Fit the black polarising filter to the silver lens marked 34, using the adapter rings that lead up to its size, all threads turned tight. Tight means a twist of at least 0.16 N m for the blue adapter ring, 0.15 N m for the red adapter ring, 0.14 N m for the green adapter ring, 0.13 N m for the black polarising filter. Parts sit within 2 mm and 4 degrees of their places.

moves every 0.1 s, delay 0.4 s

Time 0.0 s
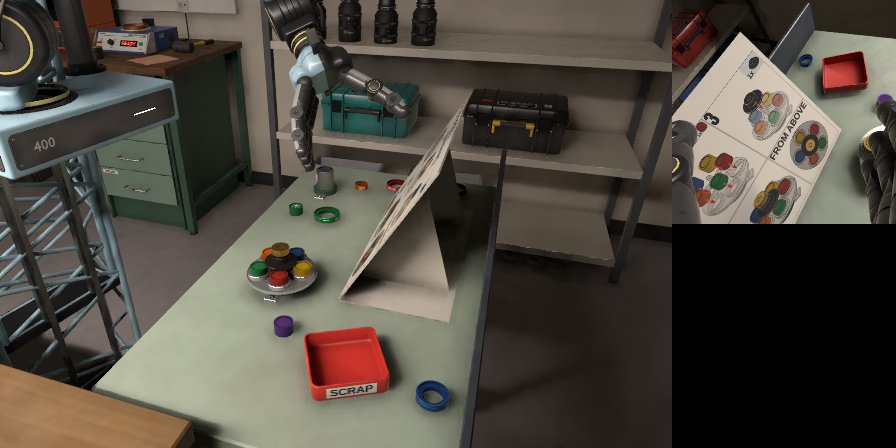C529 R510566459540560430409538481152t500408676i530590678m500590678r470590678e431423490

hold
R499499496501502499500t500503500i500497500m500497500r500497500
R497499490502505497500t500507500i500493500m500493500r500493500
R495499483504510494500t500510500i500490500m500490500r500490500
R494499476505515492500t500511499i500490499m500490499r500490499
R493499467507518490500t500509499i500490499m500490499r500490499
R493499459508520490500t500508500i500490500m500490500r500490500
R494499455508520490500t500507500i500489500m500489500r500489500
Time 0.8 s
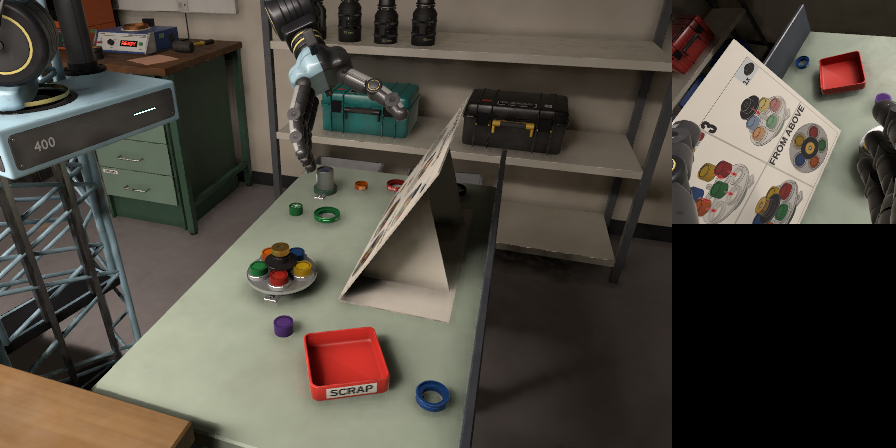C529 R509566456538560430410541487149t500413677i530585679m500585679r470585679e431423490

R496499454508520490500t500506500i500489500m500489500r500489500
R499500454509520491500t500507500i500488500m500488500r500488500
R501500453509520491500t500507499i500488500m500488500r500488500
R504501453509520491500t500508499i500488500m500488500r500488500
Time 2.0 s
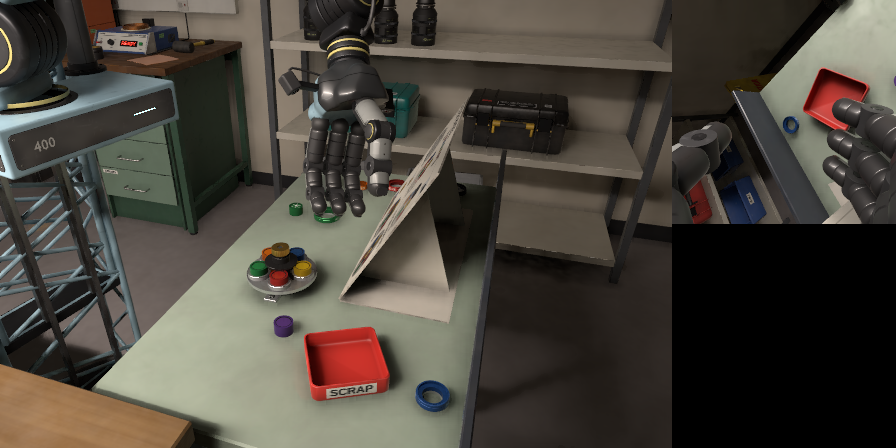C529 R511568400503578438462558572086t500441676i530550678m500550678r470550678e437425465

R527522468513518491500t500504500
R527526474515514492500t500507500i500497500m500497500r500497500e515526459
R525530480518510493500t500501500i500501500m500501500r500501500e515529462
R521532487520504495500t500502500i500499500m500499500r500499500e512529462
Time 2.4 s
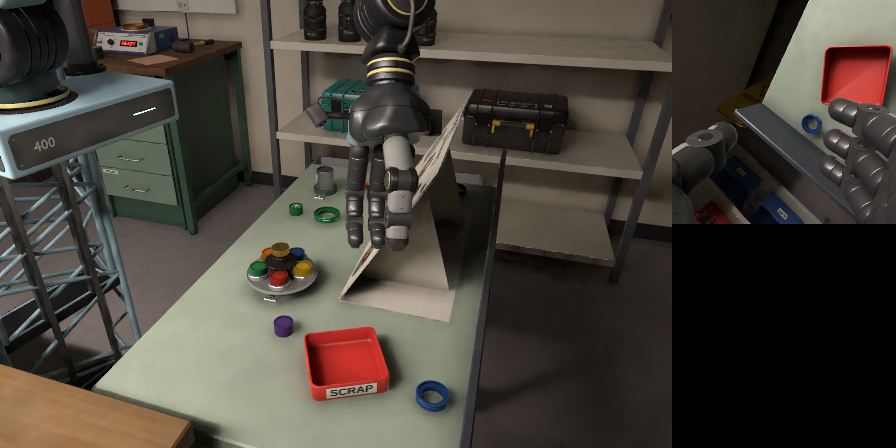C529 R521574383496587451493548587079t500445676i530547678m500547678r470547678e445432450

R515530495521498497500i500502500m500502500r500502500e505527456
R510524500518495498500
R505518502514495499500
R503511503509497499500
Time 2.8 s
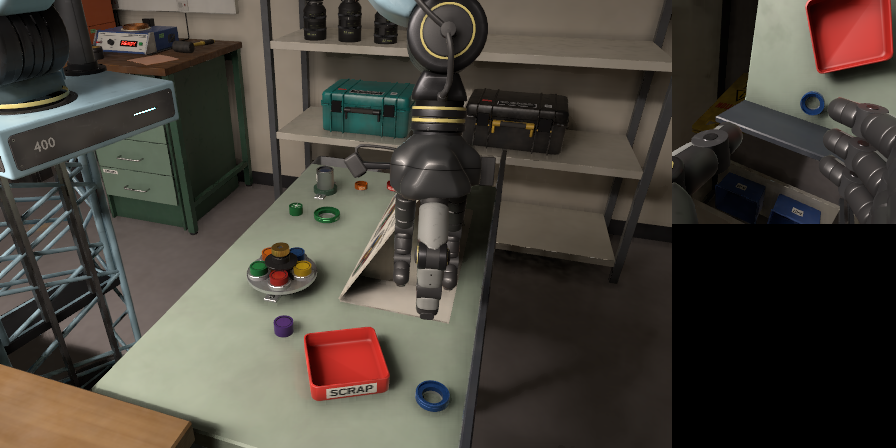C529 R532586373497597475515526595075t500449676i530547678m500547678r470547678e453445432

hold
R499501502
hold
hold
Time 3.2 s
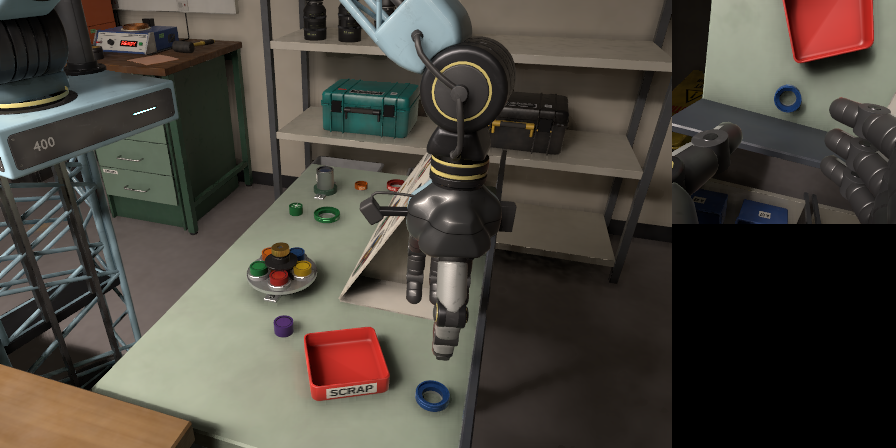C529 R536596373499600498510502599076t500450676i530548678m500548678r470548678e455455416

R500500500
R500500500t500502500i500498500m500498500r500498500
R500502499t500505500i500495500m500495500r500495500
R500506498
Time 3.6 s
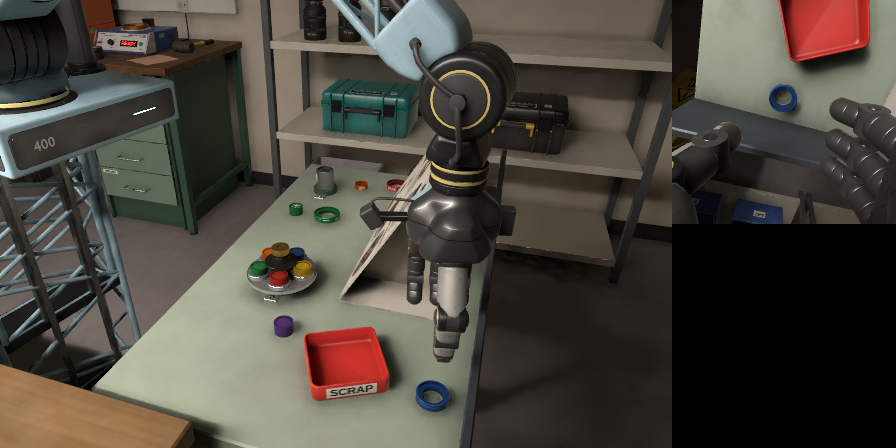C529 R536596374500600500510500600076t500450676i530548678m500548678r470548678e454457413

R500510498t500505500i500495500m500495500r500495500
R500514498t500505500i500495500m500495500r500495500
R500520498t500505499i500497500m500497500r500497500
R500526499t500501500i500499500m500499500r500499500
R499529500t500503500i500498500m500498500r500498500
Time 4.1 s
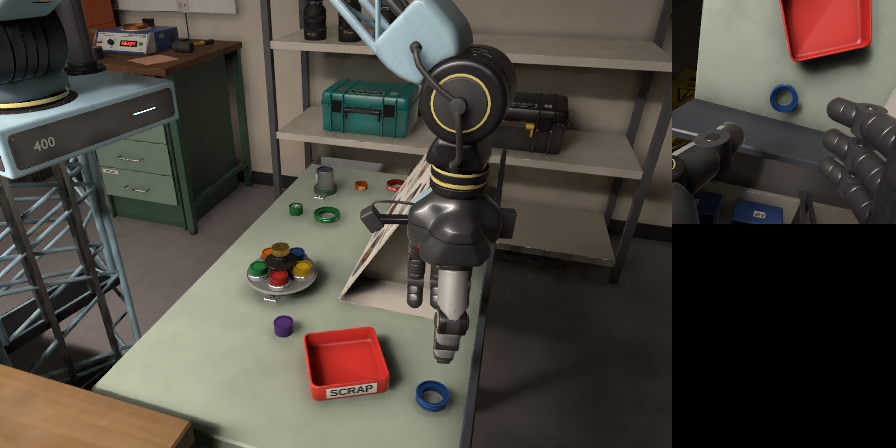C529 R536597373500600500510500600069t500453676i530545678m500545678r470545678e455457413

R500528500t500509498i500495499m500495499r500495499
R500527500t500502500i500499500m500499500r500499500
R500527500t500499500
R499525501
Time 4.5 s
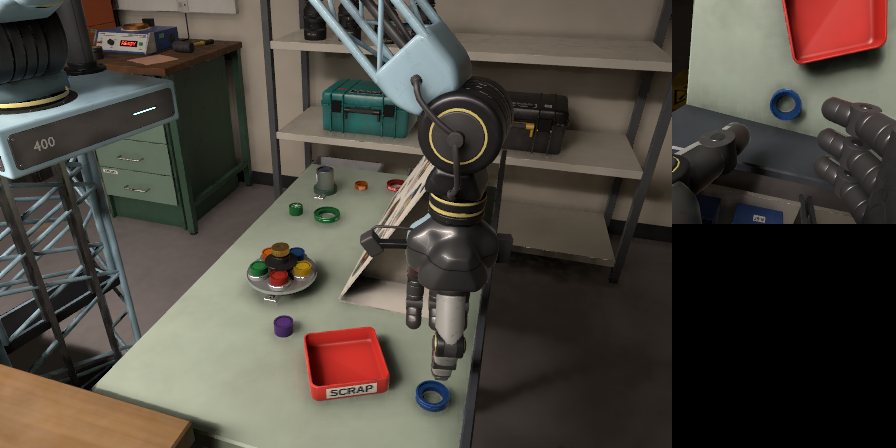C529 R536606373500600500510500600061t500457676i530541678m500541678r470541678e457463411

R499522501
R500516500
R500512500
R499508500
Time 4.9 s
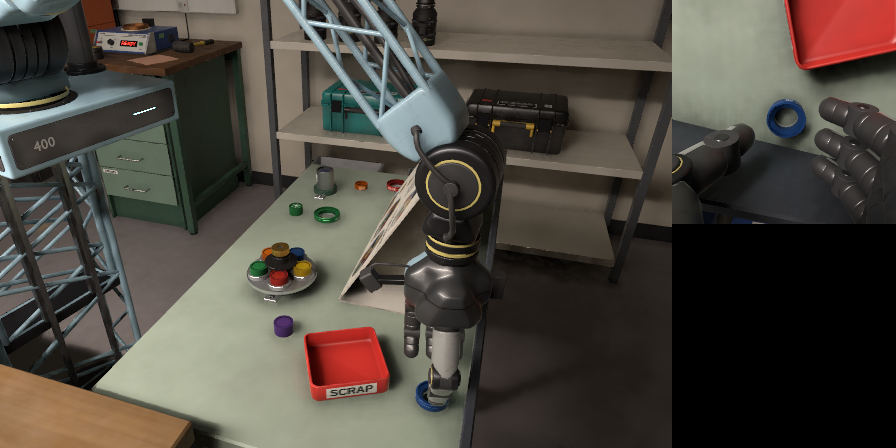C529 R537618373500600500510500600055t500461675i530539678m500539678r470539678e461470408

R500505500
hold
hold
hold
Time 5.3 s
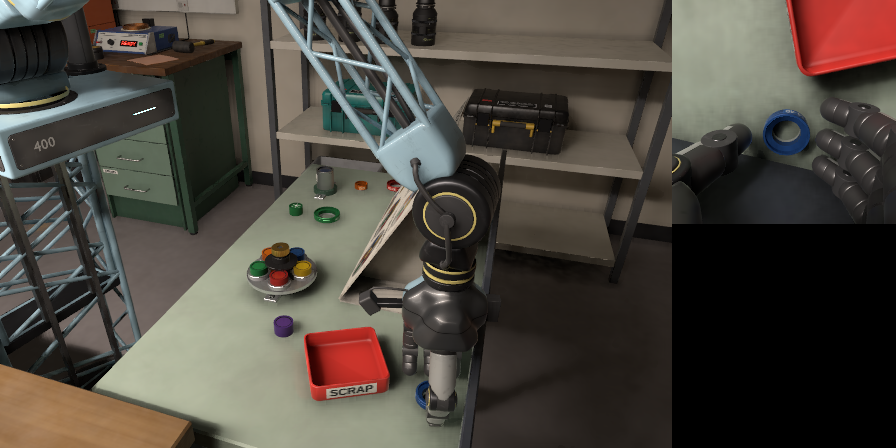C529 R536626373500600500510500599058t500458676i530540678m500540678r470540678e463475407

Rt500501500i500498500m500498500r500498500
Rt500505500i500495500m500495500r500495500
Rt500508500i500492500m500492500r500492500
Rt500511500i500489500m500489500r500489500
Rt500502500i500499500m500499500r500499500
Rt500505499i500497499m500497499r500498499
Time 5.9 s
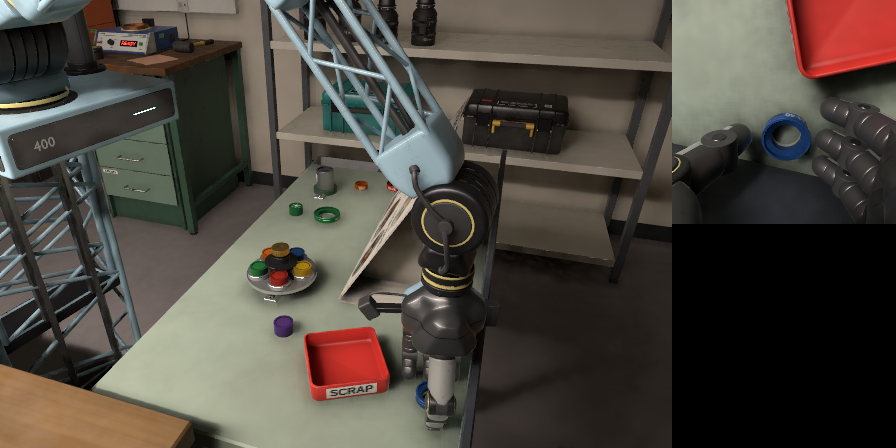C529 R536628373500600500510500600057t500459676i530539678m500539678r470539678e464476407

Rt500507498i500498499m500496499r500498499
Rt500509498i500496499r500495499
Rt500508498i500496500m500494499
R500497500i500497500m500492499r500497500
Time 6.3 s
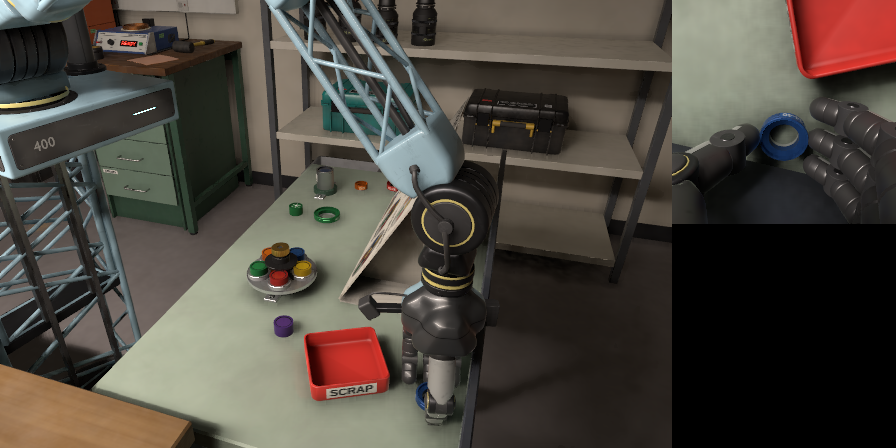C529 R536627373500600500510500600044t500465676i530531678m500533678r470532678e464476407

R500493500t500507499i500497500m500491499r500497500
R499486500m500490498
R499481500i500498500r500498500
R500479500t500507499i500498500m500489498r500498500
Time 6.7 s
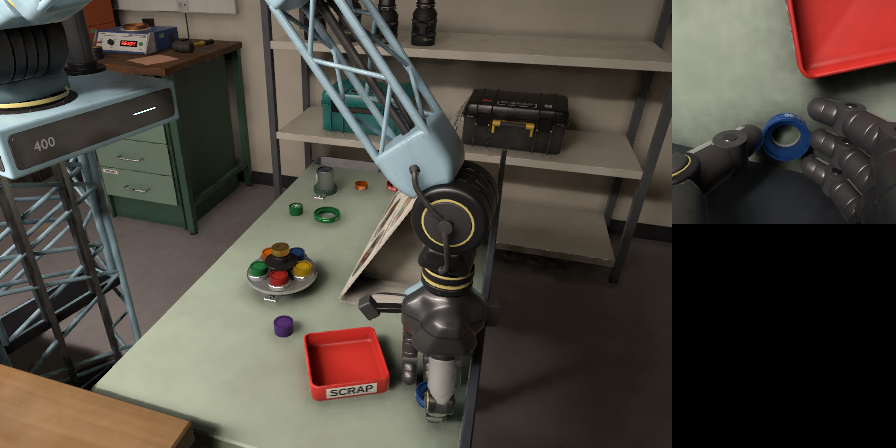C529 R536627373500600500510500600041t500469675i530528677m500533678r470528677e464476407

R500479500m500488498
R500483500t500508498i500498500e497491504
R500489500e498494504
R500495500e500498502
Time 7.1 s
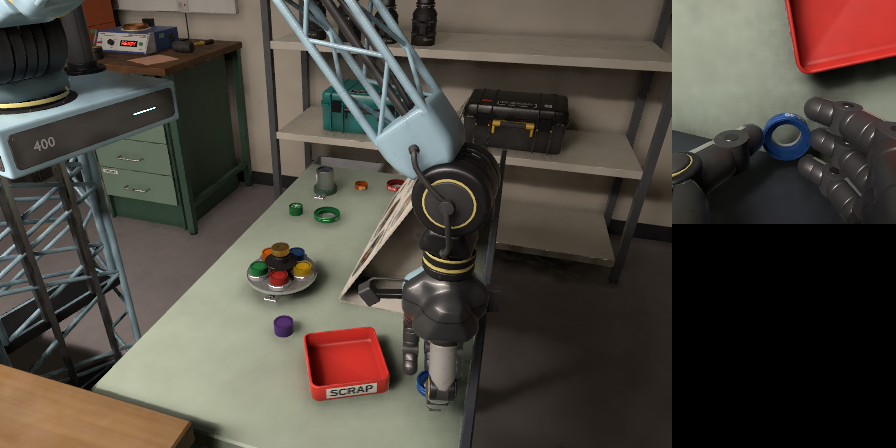C529 R536621373500600499510501600041t500470675i530525677m500534679r470525677e462472408

hold
hold
Rt500507498r500499500
R500498500500499500500
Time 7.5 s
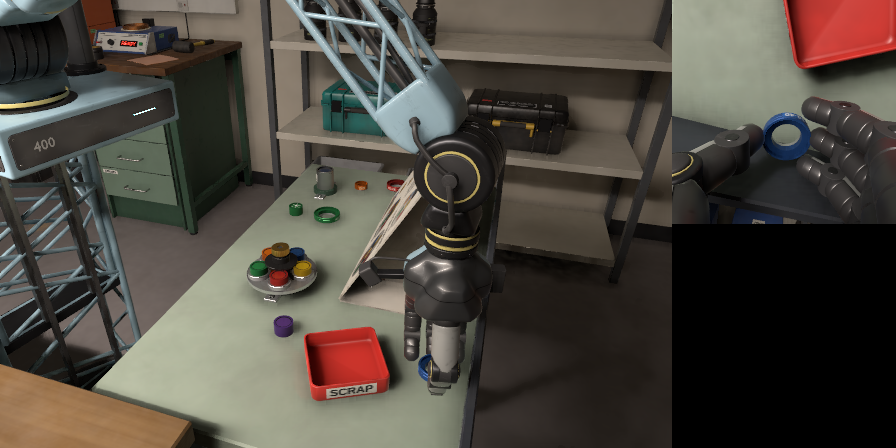C529 R537615373500600499510501600040t500470676i530523677m500533679r470524677e460468409

R499491501500495500500m500488497
R497482502501490500500
R491473508501484500500
R482468516500480500500t500506499
R470474527500478500500r500501500
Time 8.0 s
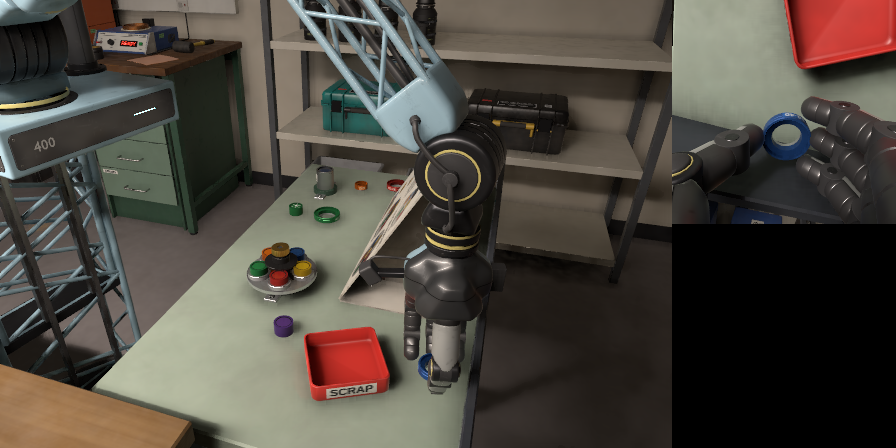C529 R536614373500600500508500600040t500470676i530523677m500533679r470524677e460467409

R460483536500477500500i500501500
R454493540501477501500
R453497543501478501500e477471513
R455499546501478501500
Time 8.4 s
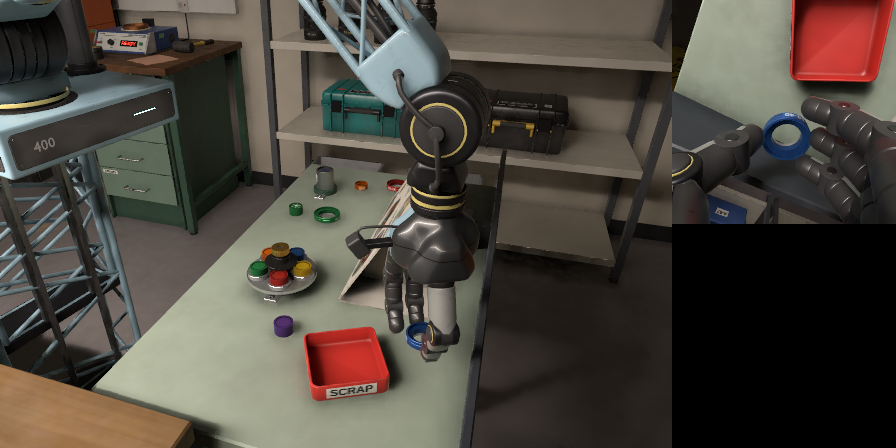C529 R531602378501600500483501599040t500470676i530523677m500533679r470523677e453458410

R459499550501478501500
R465500553501478501500
R471500556500478501500
R478500560500477501500
